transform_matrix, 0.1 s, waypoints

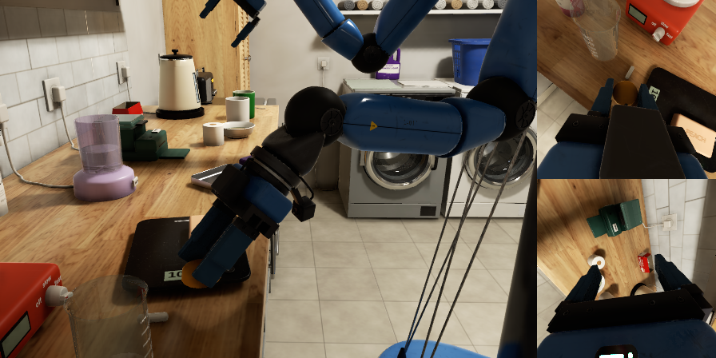R 667 -235 320, 67 -2 -74, 74 -9 67, 94. L 604 491 68, 62 35 -71, 49 -87 0, 45. Camera 504 965 338, 4 -94 -33, -100 -4 -1
right matrix: 0.083 0.737 0.671 0.667 0.996 -0.090 -0.025 -0.235 0.042 0.670 -0.741 0.320; gripper: 0.094
left matrix: 0.620 0.486 0.615 0.604 0.342 -0.874 0.346 0.491 0.706 -0.004 -0.708 0.068; gripper: 0.045

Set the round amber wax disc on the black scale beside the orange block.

right matrix: 0.083 0.737 0.671 0.667 0.996 -0.090 -0.025 -0.236 0.042 0.670 -0.741 0.319
left matrix: 0.613 0.501 0.611 0.647 0.353 -0.865 0.356 0.413 0.707 -0.003 -0.707 0.078; gripper: 0.035
